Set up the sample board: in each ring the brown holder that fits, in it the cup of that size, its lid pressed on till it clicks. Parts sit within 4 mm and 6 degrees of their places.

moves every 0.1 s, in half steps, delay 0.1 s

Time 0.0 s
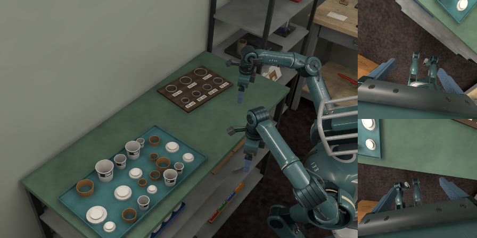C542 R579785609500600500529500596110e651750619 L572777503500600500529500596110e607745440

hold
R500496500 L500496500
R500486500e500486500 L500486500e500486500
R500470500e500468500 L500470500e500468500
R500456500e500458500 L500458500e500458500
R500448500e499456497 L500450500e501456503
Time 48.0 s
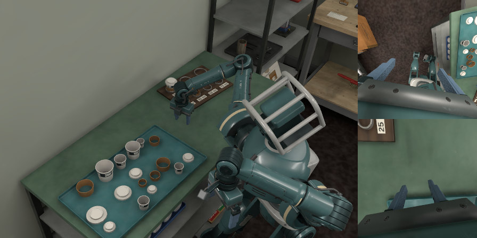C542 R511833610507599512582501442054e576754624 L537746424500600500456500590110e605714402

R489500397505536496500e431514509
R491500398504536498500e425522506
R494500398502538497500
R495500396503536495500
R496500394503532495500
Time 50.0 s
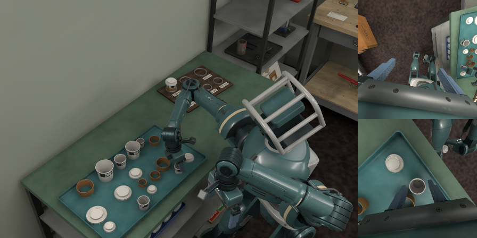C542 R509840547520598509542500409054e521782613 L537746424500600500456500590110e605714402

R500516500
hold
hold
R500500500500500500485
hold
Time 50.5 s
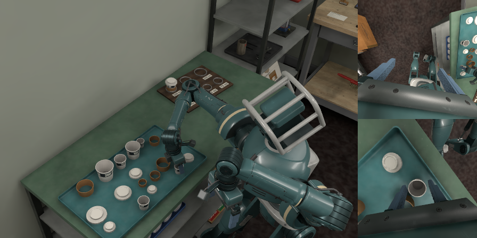C542 R509843547520598509542500409054e521783613 L537746424500600500456500590110e605714402

hold
hold
hold
hold
R500484504
R500470512
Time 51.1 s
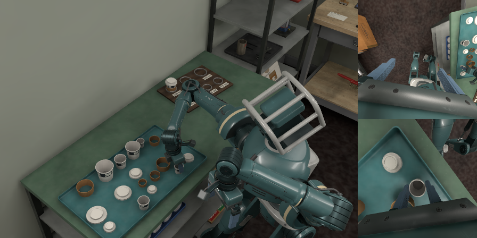C542 R509843547520598509542500409040e522782614 L537746424500600500456500590110e605714402

R500462537
R500462564
R498468589
R498476605e599432540
R500486613e604440531
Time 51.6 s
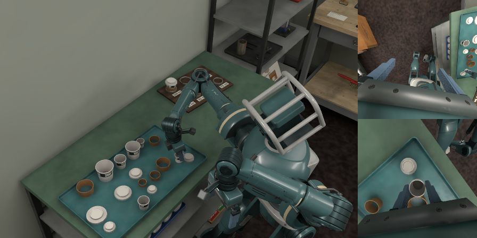C542 R508833563520598509542500409040e539768623 L537746424500600500456500590110e605714402

R502492614e599446520
R505496613e593452511
R508498612e581458502
R508498612e572468499
R509498613e564474497
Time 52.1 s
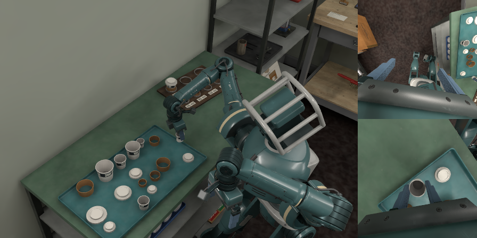C542 R510831594520598509542500409040e563756625 L537746424500600500456500590110e605714402

R512500613e553482496
R515500612e544490495
R517500611
R519500612
R520500610
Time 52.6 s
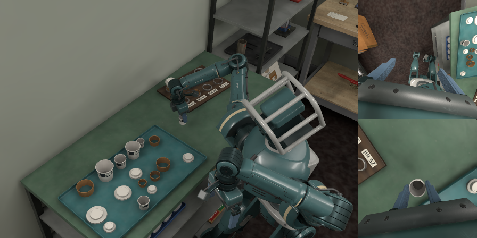C542 R514831624520598510542500409040e575753623 L537746424500600500456500590110e605714402

R523500610
R526500609e513508501
R527498610e510514503
R528500608e500514504
R530500609e493514505
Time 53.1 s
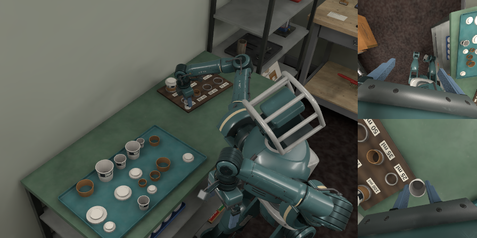C542 R522831654520598510542501409040e578755624 L537746424500600500456500590110e605714402

R531500607e487518506
R533502604e482522508
R531504591e479524509
R525504574e477524508
R518504554
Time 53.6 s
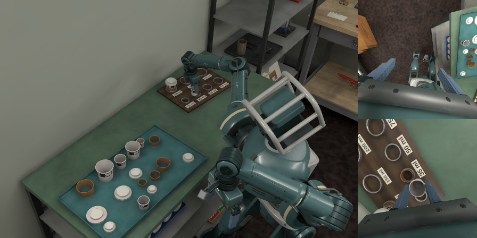C542 R531831681520598510542500409040e573761626 L537746424500600500456500590110e605714402

R510504531
R504502514
R500500504
hold
hold
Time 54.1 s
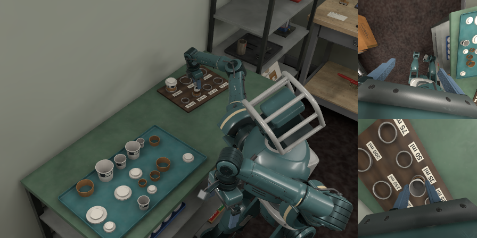C542 R533832687520597510542501409040e571762626 L537746424500600500456500590110e605714402

R498510499
R498518499
R498522499
R498522499
R499526497
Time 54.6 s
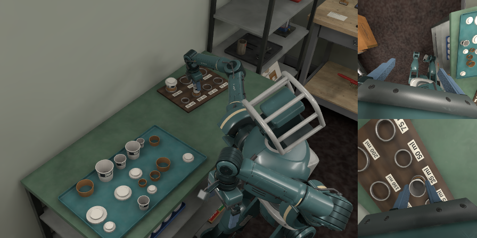C542 R533836687520597510542501409040e571764627 L537746424500600500456500590110e605714402

R498526499
R500518500
R500508500
hold
R500502500
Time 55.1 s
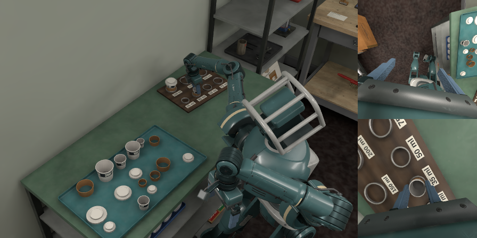C542 R533840687520597510542501409040e570766627 L537746424500600500456500590110e605714402

hold
hold
R500500500500500500517
hold
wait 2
R500496500
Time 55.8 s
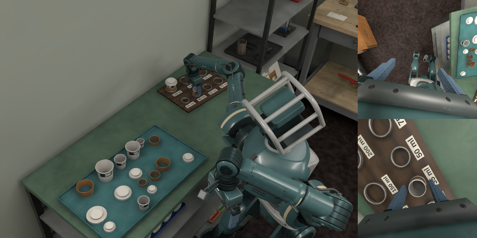C542 R533840687520597510542501409057e570766627 L537746424500600500456500590110e605714402

R500478500
R497456494
R487448465
R473450434500500500487e528464491
R464464413500502500500e528470491
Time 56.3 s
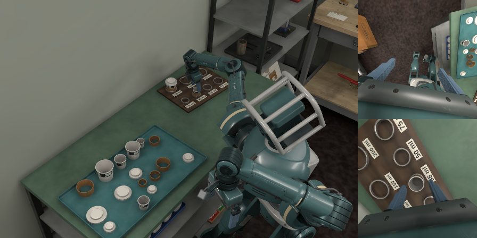C542 R531831682520597511542501409056e574759625 L537746424500600500456500590110e605714402

R459478403
R457488397497502501500
R458494396496504502500
R457498397
R455500396499504502500e491496500
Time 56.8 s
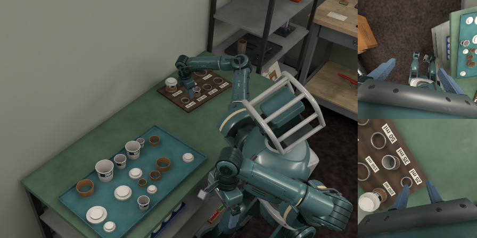C542 R519827655519598510540501409044e576753623 L537746424500600500456500590110e605714402

R455500396498504503500e485502503
R457500397498504503500e477504503
R457502397496506502500
R455502396496506502500
R457500397498506503500
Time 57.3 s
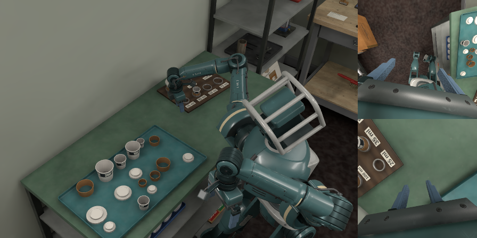C542 R508827630517598508537501407044e571753624 L537746424500600500456500590110e605714402

R455500396497506505500
R457500397497506505500
R455502396498506503500e436534503
R455502396498504503500
R455500396498504503500
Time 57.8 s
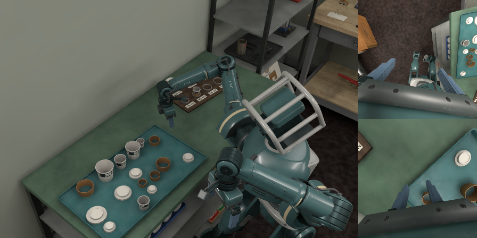C542 R494827599513599505532501405044e553760625 L537746424500600500456500590110e605714402

R457500397498506503500
R455500396497506505500
R455502396497506505500
R455502396500506504500
R457500397500506504500
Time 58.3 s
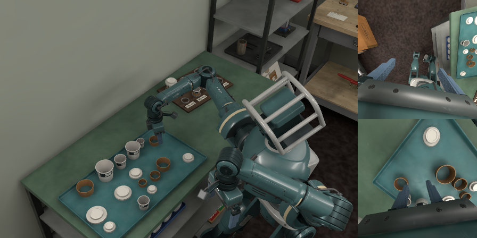C542 R483827574510599503527500404044e535771621 L537746424500600500456500590110e605714402

R457500397498504503500
R457500397498504503500
R456500395498506503500e422546423
R455500396498506503500
R455500396499504506500
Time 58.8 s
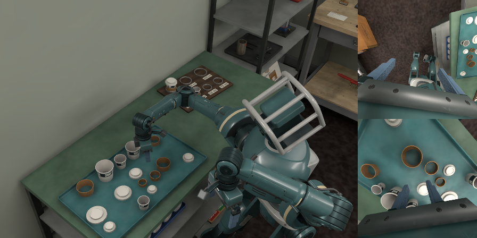C542 R471828546507600502522500403044e511787604 L536746424500600500456500590110e605714402

R456502395499504506500e442512412
R458502396500506504500e447496410
R457500397498506503500e455490410
R457500397498504503500e461488407
R454500398498504503500e467486401
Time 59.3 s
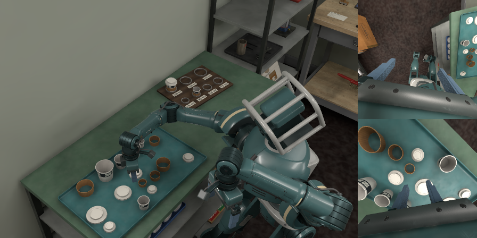C542 R458828516504600501517500401044e493788575 L537746424500600500456500590110e605714402

R455502396500504504500
R455506396500502504500
R457510397498502503500
R458520400
R458530405
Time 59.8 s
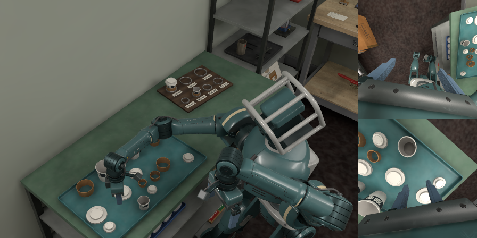C542 R446829488502600500514500401044e489785544 L537746424500600500456500590110e605714402

R466544423499500502500
R476550445
R486544472
R493532489
R497520498499500502500
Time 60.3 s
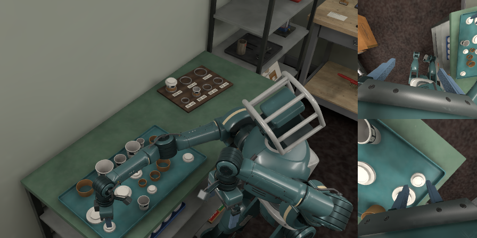C542 R439840473501600500514500401044e494785523 L537746424500600500456500590110e605714402

hold
hold
hold
R499508502
R499518502
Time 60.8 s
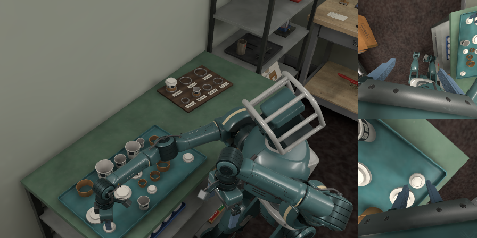C542 R439842473500600500514500401044e494786524 L537746424500600500456500590110e605714402

R499526502
R498528499
R498520499
R500510500
R500504500
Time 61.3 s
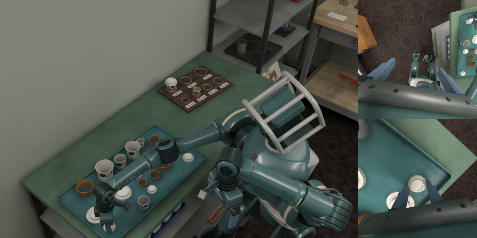C542 R439848473501600500514500401044e494788523 L537746424500600500456500590110e605714402

hold
hold
R501500498500500500487
hold
hold
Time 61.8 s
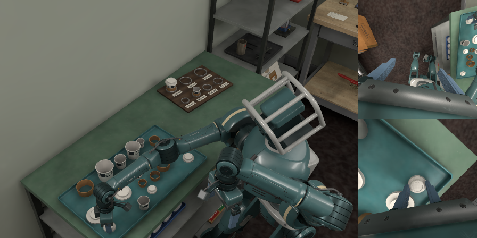C542 R439848473500600500514500401033e494788522 L537746424500600500456500590110e605714402

hold
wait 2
R501484503
R502466505
R508446518
R516436537
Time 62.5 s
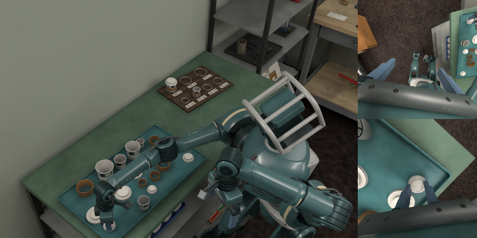C542 R439843473500600500514500401033e492786527 L537746424500600500456500590110e605714402

R526440563
R535450584
R541466597
R543478603
R545488604
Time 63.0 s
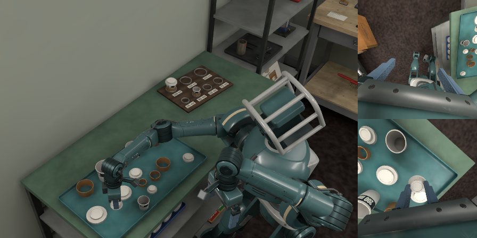C542 R447830493500600500514500401033e489787558 L537746424500600500456500590110e605714402

R544494605
R544500605
R545500604
R544500605
R544502605
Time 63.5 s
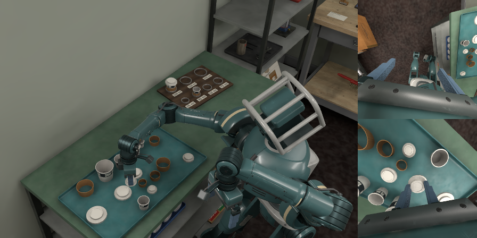C542 R460828521500600500514500401033e499787587 L536746424500600500456500590110e605714402

R545502604
R545502604
R543500603
R542500604
R542500604
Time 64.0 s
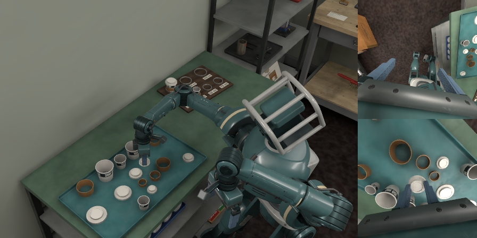C542 R472828549500600500514500401033e518780611 L537746424500600500456500590110e605714402

R544500605
R545500604
R545500604
R545500604
R543500603e599462524
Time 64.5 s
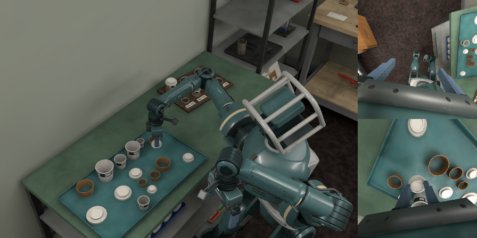C542 R484828577500600500514500401033e546767624 L537746424500600500456500590110e605714402

R545500604
R543500603
R544500605
R543500603
R543500603e569490496
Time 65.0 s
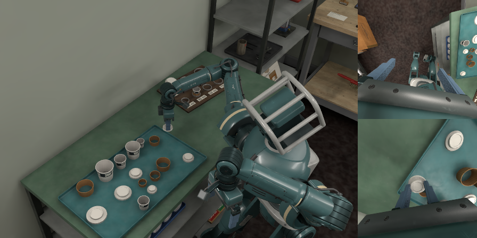C542 R496827605500600500514500401033e569759626 L537746424500600500456500590110e605714402

R542500604
R543500603
R543498603
R543498603e538504494
R543500603e530510496
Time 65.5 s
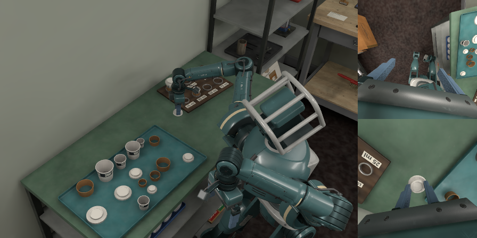C542 R508827633500600500514500401033e583758624 L537746424500600500456500590110e605714402

R544502605
R543500603
R543500603
R543500603
R545500604e489520507
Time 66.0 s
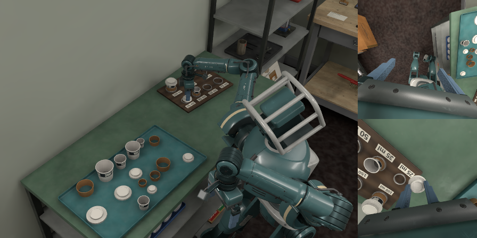C542 R521827660500600501514500401033e585761624 L537746424500600500456500590110e605714402

R542502600
R536504590
R531504575
R520502553
R512502532
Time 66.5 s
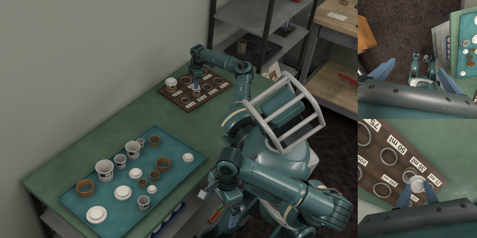C542 R532827684500600500514500401033e579766626 L537746424500600500456500590110e605714402

R504502514
R500502504
hold
hold
R499510497
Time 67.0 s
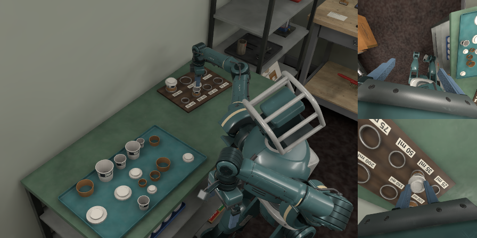C542 R533828687500600501514501401033e577766626 L537746424500600500456500590110e605714402

R498522496
R497532498
R498532499
R500526500
R500518500
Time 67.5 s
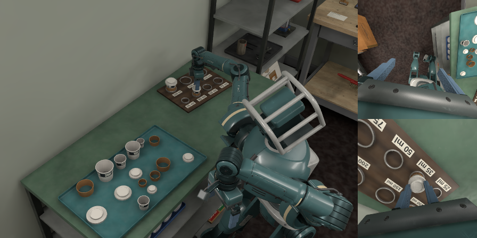C542 R532835686501600501514501401033e577769627 L537746424500600500456500590110e605714402

R500512500
R500514500
R500518500
R500522500
R500520500
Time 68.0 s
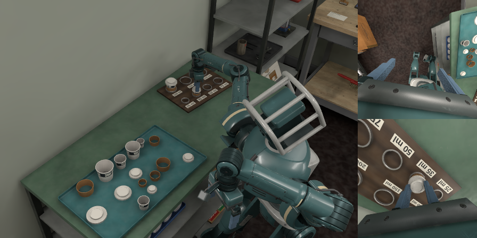C542 R532836686500600502514502401033e577770627 L537746423500600500456499590110e605714402

hold
R500520500498500499500
hold
R500518500
R500510500
R500502500498500499513
R500500500
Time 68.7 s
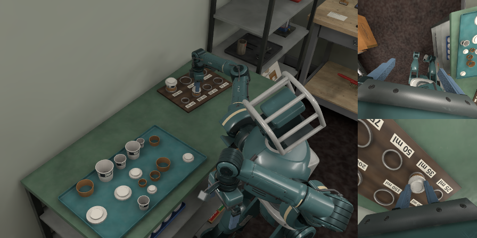C542 R532836686500600501514501401036e577769627 L537746424500600500456500590110e605714402

R500500500
hold
R500498500
R500484500
R498468495e508490498
R491460472
